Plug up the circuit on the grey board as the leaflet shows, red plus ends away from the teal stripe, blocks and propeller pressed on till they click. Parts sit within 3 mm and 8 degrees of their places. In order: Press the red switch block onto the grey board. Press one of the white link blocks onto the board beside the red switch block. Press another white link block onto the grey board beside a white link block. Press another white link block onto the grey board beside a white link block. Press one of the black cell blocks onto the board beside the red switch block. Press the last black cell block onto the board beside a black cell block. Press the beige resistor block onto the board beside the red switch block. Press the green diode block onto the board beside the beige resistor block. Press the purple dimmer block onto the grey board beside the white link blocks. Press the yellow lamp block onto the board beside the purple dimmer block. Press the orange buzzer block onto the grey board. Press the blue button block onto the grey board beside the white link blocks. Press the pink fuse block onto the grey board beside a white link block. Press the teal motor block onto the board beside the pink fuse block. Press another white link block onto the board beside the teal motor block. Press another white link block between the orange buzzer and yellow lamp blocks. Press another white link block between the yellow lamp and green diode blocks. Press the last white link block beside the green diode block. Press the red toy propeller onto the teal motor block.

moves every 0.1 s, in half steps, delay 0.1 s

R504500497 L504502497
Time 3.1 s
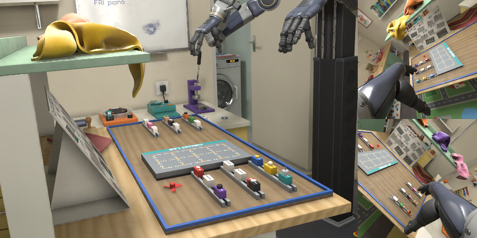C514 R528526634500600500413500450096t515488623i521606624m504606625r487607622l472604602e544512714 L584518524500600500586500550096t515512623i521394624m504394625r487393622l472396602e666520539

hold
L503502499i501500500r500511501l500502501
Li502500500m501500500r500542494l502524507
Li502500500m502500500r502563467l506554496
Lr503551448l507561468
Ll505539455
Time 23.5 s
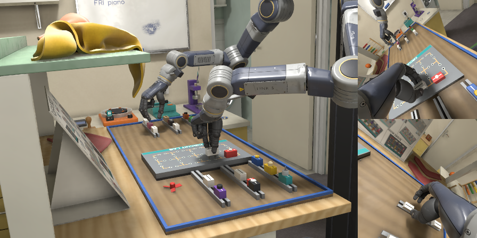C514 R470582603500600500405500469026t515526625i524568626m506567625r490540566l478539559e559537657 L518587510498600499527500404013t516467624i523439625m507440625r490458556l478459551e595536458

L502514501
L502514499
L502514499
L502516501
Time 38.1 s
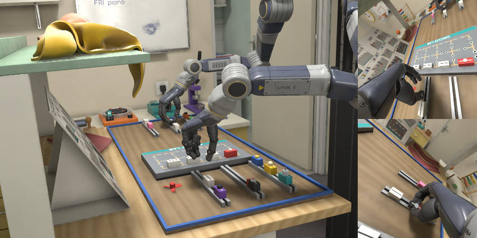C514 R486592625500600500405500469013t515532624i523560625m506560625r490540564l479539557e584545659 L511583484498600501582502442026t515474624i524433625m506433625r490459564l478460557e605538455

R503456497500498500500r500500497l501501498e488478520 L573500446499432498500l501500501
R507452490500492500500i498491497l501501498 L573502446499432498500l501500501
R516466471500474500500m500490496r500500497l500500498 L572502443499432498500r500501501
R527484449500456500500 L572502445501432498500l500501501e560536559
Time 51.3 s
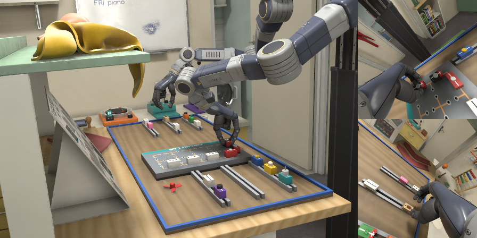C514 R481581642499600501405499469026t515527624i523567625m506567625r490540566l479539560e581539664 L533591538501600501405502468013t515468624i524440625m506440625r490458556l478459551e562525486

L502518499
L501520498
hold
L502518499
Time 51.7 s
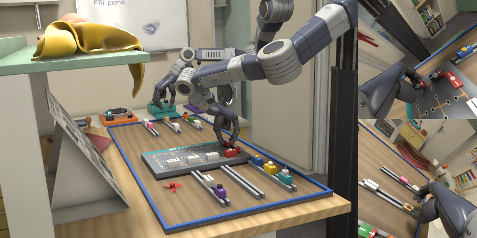C514 R481581642499600501405499469026t515527624i523567625m506567625r490540566l479539560e581539664 L533592538501600501405502468012t515467624i524440625m506440624r490458556l478459551e562525487

hold
hold
R501516498 L502508499t501490497i499505498m500505498
R501532498499500498500 L502498499t500499500i500501500m500501500
R501542498e497504495 L502494499t500501500i500499500m500499500
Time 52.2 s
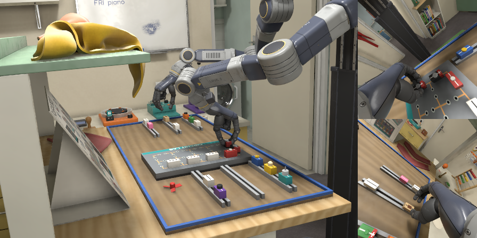C514 R480585642500600500405500469026t515527624i523567625m506567625r490540566l479539560e581540663 L533591538501600501405502468014t515469624i524440625m506440625r490458556l478459551e562525486

R502542499t500504500i500497500m500496500 L502492499t500502500i500497500m500497500
R504534499i500496500m500495500 L502480499t500503500i500496500m500497500
R504524499t500504500i500496500m500495500 L503468497500498500500t500503500m500497500
R502514501t499504500i500496500m500495500 L501462490500488500500i500497500m500497500r500501502l500501501
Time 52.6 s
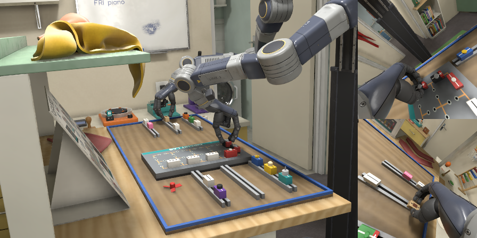C514 R480592642500600500405500469019t516530624i523564625m506563625r490540566l479539560e581542662 L533588538501600501405502468020t515471624i524436625m506436625r490458556l478459551e562525485

R502508499i500496500m500495500 L498464479500476500500i500498500r501503503
R502504499500498500500t500499500i500495500m500500499 L495478459500458500500t500501500i499498500m500498500r500501506l501502505e525500447
Rt500505499i500499500m500498499 L495494445500444500500l501501504e544510433
R502502499t501513496i499496498m499494497r500500498l501501498 L493502438500434500500r500500503e557518431
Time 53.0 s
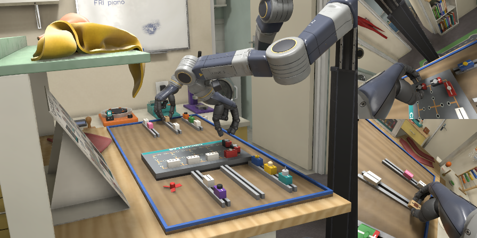C514 R480593642500600500405500469016t515530625i524561626m507561625r490540566l479539560e581542661 L531582532501600501415501447024t515473624i524434625m506434625r490460561l478461554e565524478

R502498499t502521493i499492497m499490496r500500497l501500497 L491502435500432500500r500500502l500500502
R502482499t503521493i499491497m499490496l501500497 L491502435500430500500r500500502
R503466497i499490497m500489496r500500497l501500497 L491502435499430502500r500500502l500500502
R509454482t502520493r500500497 L493502436499432502500r500500502e573518456
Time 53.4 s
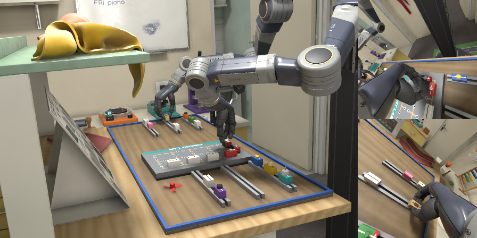C514 R480590642501600500405500469013t515533624i524561625m506561625r490540563l479539557e581542661 L529582518500600501453501412025t515473624i524433625m506433625r490460564l478461557e579529464

R517450461l500500498 L493500436500432500500r500500502l500500502e570516464
R529466427r500500497l500500498 L492500433500432500500e570518472
R537488398 L491502435500430500500l501500501e571520478
R541498383r500501497l500501498 L491502435500430500500e568518486
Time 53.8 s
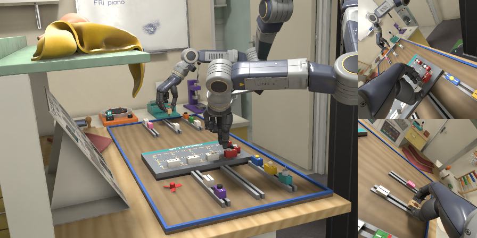C514 R486582627500600500405500469013t515533624i524561625m507560625r490540559l479539554e583543660 L526582502500600501511501401025t515473624i523433625m506433625r490460566l478461559e599535454

R544500380 L491502435500432500500e565518491
R547500378 L491502435499432502500e559516496
R546502380r500501499l500501499 L491502437498432501500
R544502381 L491500437498432499500
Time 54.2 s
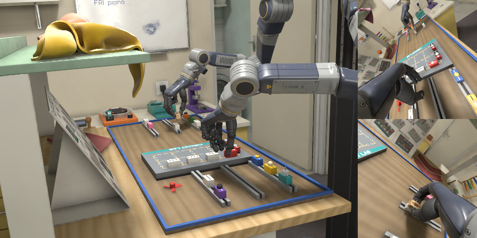C514 R494582604500600500405500469013t515533624i524561625m507560625r490541557l479540552e583549654 L524582490499600501554501416025t515473624i523433625m506433625r490460566l479461559e610538453

R544502380e477528450 L491500437500430500500
R544500380r499501499l500501499e472524446 L491502437500430500500
R544500381e469524441 L491502437500432500500
R546502382e464522436 L491502437500432500500
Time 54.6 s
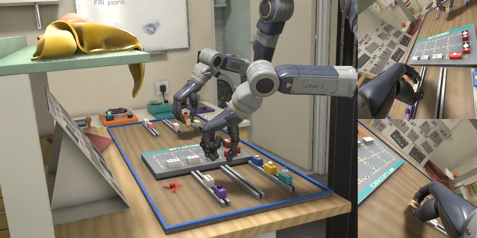C514 R503581578500600500405500469013t515533624i524561625m507560625r490542556l478542551e579555643 L522582476500600500589500454025t515473624i523433625m506433625r490460566l479461559e619541455

R546502382e458516436 L491502437498430499500
R543502383e447506439 L490500439498432499500
R543502385e434496440 L492500442500434500500
R543502385e423486435 L493502450500444500500
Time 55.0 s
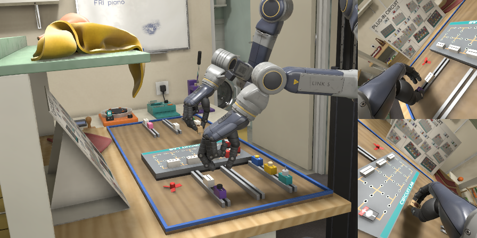C514 R512582552501600500405501469013t515533624i524561625m507560625r490542556l478542551e570558629 L519582462500600500600500503025t515473624i523433625m506433625r490460566l479461559e622545458

R546502382e422480424 L494500461498456499500
R544500388e432476418 L498502479498474499500
R540500401e446474420 L500502494500490500500
R530500432 L502500501500498500500
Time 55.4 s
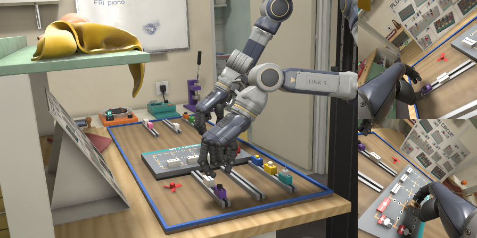C514 R521582525501600500405501469013t515533624i524561625m507560625r490542556l478542551e551553609 L518582455500600500595500531025t515473624i523433625m506433625r490460566l479461559e620547461

R517502461498500501500
R508508486t503520492i498490496r500501499
R504518499
R501522502
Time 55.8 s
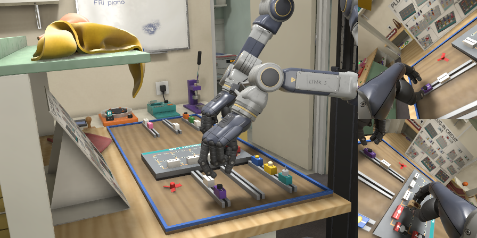C514 R523583519500600500405500469013t516533624i524561625m507560625r490543556l478542551e550552605 L518582455500600500595500531025t515473624i523433625m506433625r490460566l479461559e620547461

R501518502
R501510502
hold
hold
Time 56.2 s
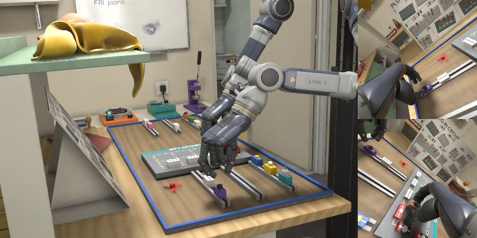C514 R523586519500600499405500469013t516533624i524561625m507560625r490543556l478542551e551553605 L518582454500600500595500531025t515473624i523433625m506433625r490460566l479461559e620547461

hold
hold
L501500504
R498502506
L501500504
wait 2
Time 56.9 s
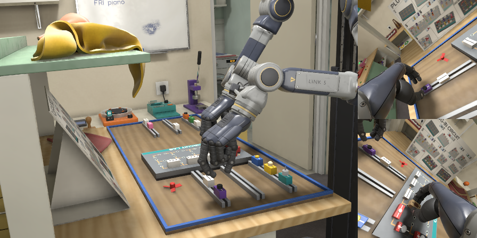C514 R523586520500600499405500469013t516533624i524561625m507560625r490543556l478542551e552553606 L518581455500600500595500531025t515473624i523433625m506433625r490460566l479461559e620547461

L501502502
R502502501502498501500
R502508501505494505500
R502514501504492507500
R502516501503496505500
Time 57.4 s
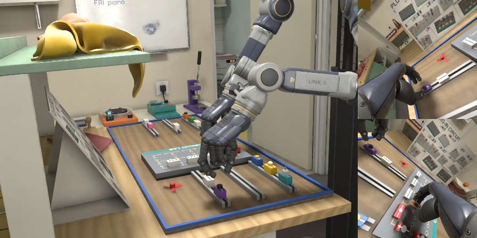C514 R523587520498600502406498466013t516533624i524561625m507560625r490543556l478542551e552553606 L518582455500600500595500531025t515473624i523433625m506433625r490460566l479461559e620547461

R501514502
R501514502
R501516502
R501516502
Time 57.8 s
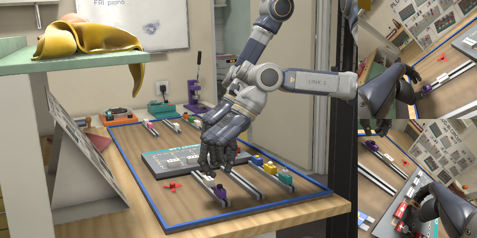C514 R523589520496600502406497465013t516533624i524561625m507560625r490543556l478542551e552554606 L518582455500600500595500531025t515473624i523433625m506433625r490460566l479461559e620547461

R501514502
R501514502
R501518502
R501520502
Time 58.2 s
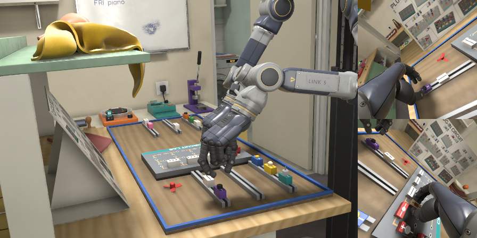C514 R523591520496600502406497465013t516533624i524560625m507560625r490543556l478542551e553554606 L518581455500600500595500531025t515473624i523433625m506433625r490460566l479461559e620547461

R501520502
hold
R503518503
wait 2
R501500502500500500500t501512497i499495499m499494498
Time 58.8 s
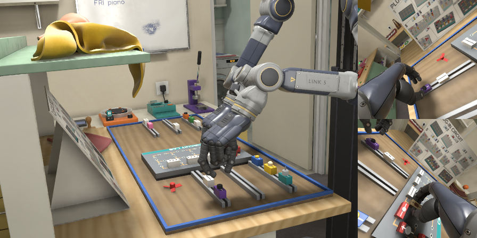C514 R523591520496600502406497465012t516533623i524560625m507560625r490543556l478542551e553554606 L518582455500600500595500531025t515473624i523433625m506433625r490460566l479461559e620547461

R503496503t500502500i500499500m500499500
R503498503t500499500i500501500m500501500
R507494506t500498500i500502500m500502500
R506480508t500497499i500503499m500503499
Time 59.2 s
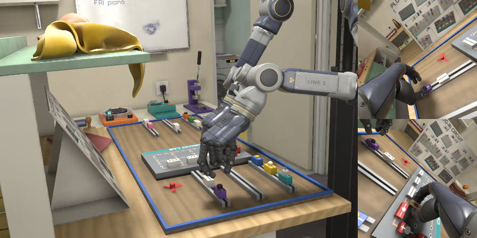C514 R523591520496600502406497465017t516531624i524563625m507562626r490543556l478542551e553554606 L518582455500600500595500531025t515473624i523433625m506433625r490460566l479461559e620547461

R503468513t500497500i500502500m500502499
R495462538501500498500i500501499m500501499
R488464571i500502500m500503500r500499502l500500502e519510549
R486480600t500499500m500503500r500498506l501498505e557524570
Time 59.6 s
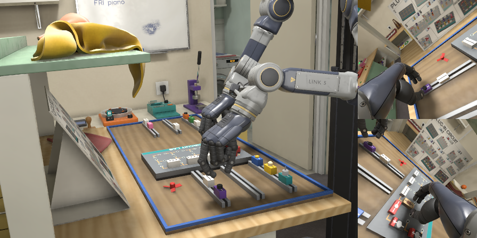C514 R522583528497600502406498465022t516528624i524565625m507565625r490543556l478542551e556555612 L518582455500600500595500531025t515473624i523433625m506433625r490460566l479461559e620547461

R485496612r500499504l500498503e623542558
R487500606501502498500t499499501i500501501r500499506l501498505e668546514
R488500594r500499505l500500503e679532461
R487502590500502500500r500499505
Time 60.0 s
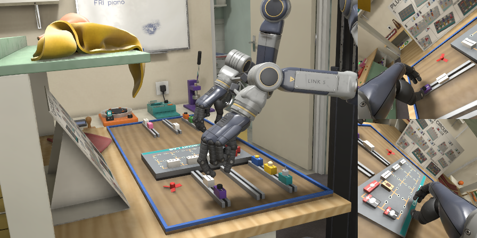C514 R519581548498600501406498466025t515527624i524567625m507567625r490541562l478540556e579562618 L518581455500600500595500531025t515473624i523433625m506433625r490460566l479461559e620547461

R485504604m499500500r500500502l500500502
R483502620r500500501l501499502
R482504628502500499500
R482504630
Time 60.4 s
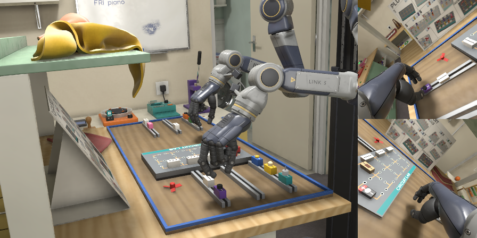C514 R515582574498600501406499467026t515527625i524567626m506567625r490540566l479539559e610561600 L518582455500600500595500531025t515473624i523433625m506433625r490460566l479461559e620547461

R482502628500502500500
R483502626
R483502626501500498500
R483502626
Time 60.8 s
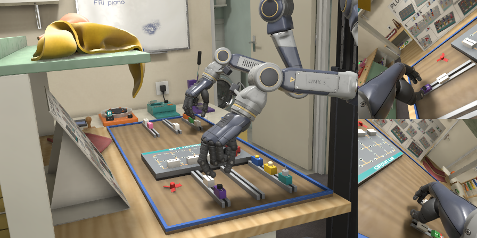C514 R512582602499600501405499468026t515527625i524567626m506567625r490540566l479539559e605562600 L518582455500600500595500531025t515473624i523433625m506433625r490460566l479461559e620547461

R481500626501502498500
R482502622
R486502602
R490500578
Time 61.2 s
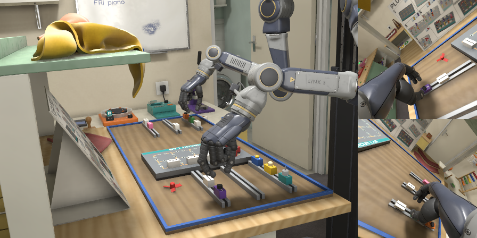C514 R508582625500600501405500469026t515527625i524567626m506567625r490540566l479539559e596564606 L518582455500600500595500531025t515473624i523433625m506433625r490460566l479461559e620547461

R496500545
R499502516500502500500
hold
R502500501500500500500
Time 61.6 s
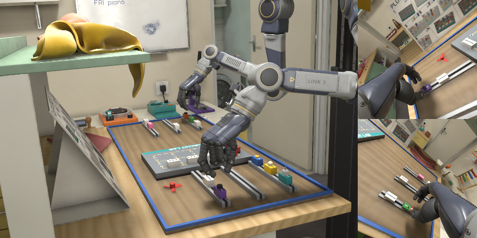C514 R507582633500600501405500469026t515527625i524567626m506567625r490540566l479539559e591564611 L518582455500600500595500531025t515473624i523433625m506433625r490460566l479461559e620547461

hold
hold
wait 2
R502502499
R502504499
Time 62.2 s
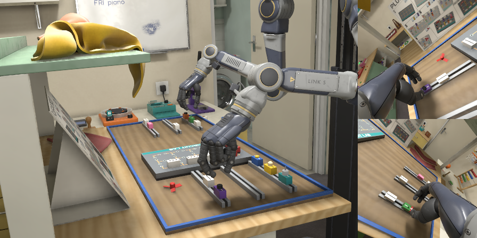C514 R507581633500600501405500469026t515527625i524567626m506567625r490540566l479539559e591564611 L518582455500600500595500531025t515473624i523433625m506433625r490460566l479461559e620547461

hold
hold
hold
R502516499
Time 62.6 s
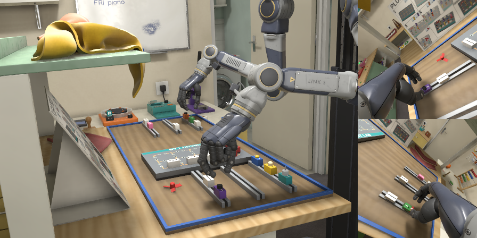C514 R507582633500600501405500469026t515527625i524567626m506567625r490540566l479539559e591564611 L518582455500600500595500531025t515473624i523433625m506433625r490460566l479461559e620547461

R501532498
R501542498498500499500
R502544499t500506500i500495500m500497501
R502536501i500494500m500496501
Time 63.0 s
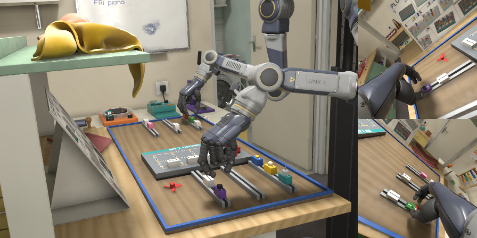C514 R507588632501600500405500469025t515527625i524567626m506567625r490540566l479539559e593564609 L518582455500600500595500531025t515473624i523433625m506433625r490460566l479461559e620547461

R502524501t500506500i500494500m500495500
R502514501t500506500i499494500m500494500
R502508501t500501499i499499499m500497499
Rt501509497i499495498m500497498r500500499l500500499
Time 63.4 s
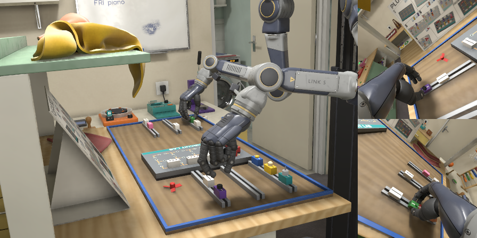C514 R507593632500600500405500469015t515532625i524561626m506562626r490540566l479539559e594564607 L518582455500600500595500531025t515473624i523433625m506433625r490460566l479461559e620547461

Rt502518494i499492497m500494497r500500497l500500498
Rt503524491i498489496m500491496l501500497
R502500501r500500497
R502486501r500500497l501501497
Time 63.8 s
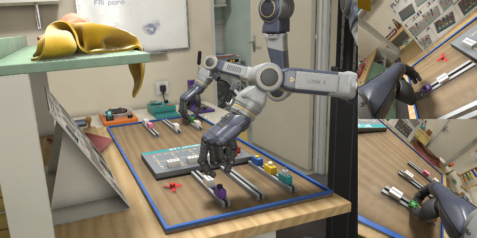C514 R507593632500600500405500469013t515534624i524561625m506562625r490540563l479539557e594564607 L518582455500600500595500531025t515473624i523433625m506433625r490460566l479461559e620547461

R502468501t502521492m499490496
R501454496500496500500r500500497l500500498
R503452490500490500500r500501497l500500498
R506466473500472500500
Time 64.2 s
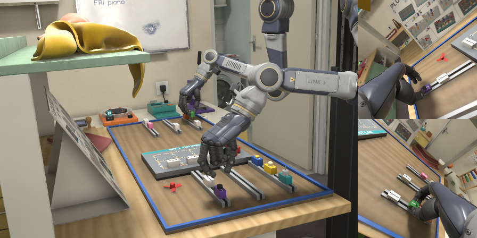C514 R507584631500600500406500466013t515534624i523561625m506562625r490540559l479540554e592564610 L518582455500600500595500531025t515473624i523433625m506433625r490460566l479461559e620547461

R508486450500454500500i499488496r500501498l500501498
R508498436500440500500
R510502428498434499500r500501498
R511502426498430499500e478498533
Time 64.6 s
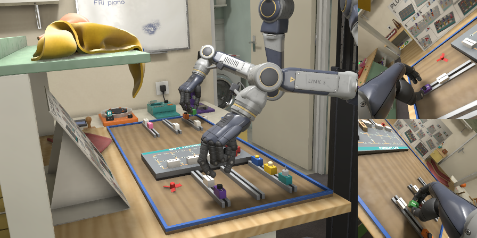C514 R509582618500600500428501431013t515534624i524561625m506562625r490541557l479541552e589564613 L518582455500600500595500531025t515473624i523433625m506433625r490460566l479461559e620547461

R511502426498430499500l500501499
R512502429500432500500r499501499
R511500426498432499500
R511500426498430499500
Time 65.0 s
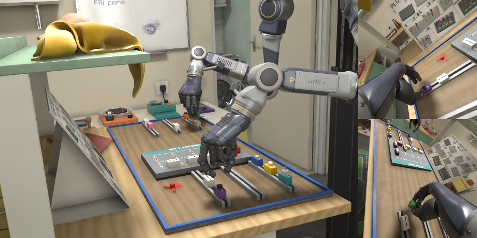C514 R511582601501600500473501404013t515534624i525561625m506562625r490542556l478542551e582563620 L518582455500600500595500531025t515473624i523433625m506433625r490460566l479461559e620547461

R511502426498430501500
R511502426498432501500
R511502426500432500500
R511502426500432500500
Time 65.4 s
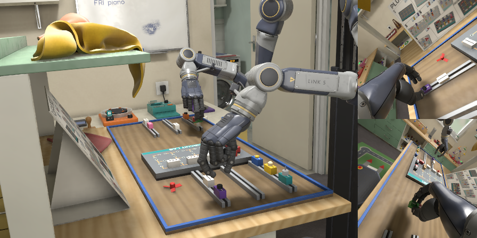C514 R512582585500600500525500403013t515534624i525561625m506562625r490542556l478542551e570560625 L518582455500600500595500531025t515473624i523433625m506433625r490460566l479461559e620547461

R511500426498432499500
R511500424498432499500e415462505
R511500424498430499500e407448507
R511502426498430499500e401436497
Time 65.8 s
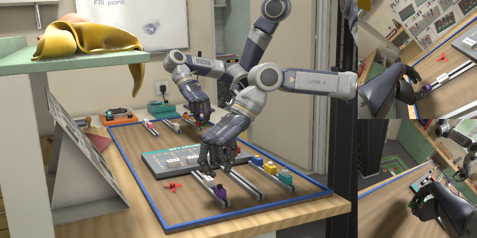C514 R514582568501600500571500429013t515534624i525561625m506562625r490542556l478542551e552551626 L518582455500600500595500531025t515473624i523433625m506433625r490460566l479461559e620547461

R510502428498432501500e406434473
R512500429498432501500e415434449
R512500427498432499500e423432426
R511500424500432500500e439438406
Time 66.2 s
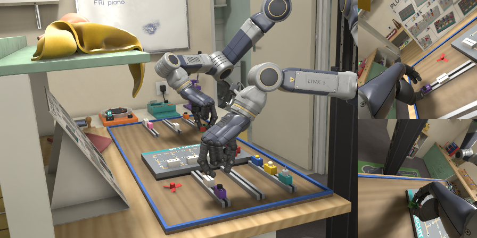C514 R516582552501600500597499474013t515534624i525561625m506562625r490542556l478542551e533537616 L518582455500600500595500531025t515473624i523433625m506433625r490460566l479461559e620547461

R511500426499432502500e460446393
R511500432498438499500e478452394
R508500442498446499500e490456404
R506500462498462501500 L501500502
